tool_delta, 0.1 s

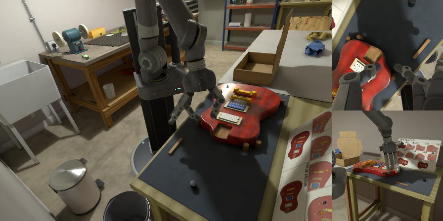R 97 423 548, 12 97 -21, -99 13 2, 35, tips 0 -31 176, 30 124 157, 0 28 179, -30 121 160. Base. Camera 1386, -7 58 81, 99 11 0

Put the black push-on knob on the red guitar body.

R549516508500504499499i500500500m500500500r500504496 B500500500
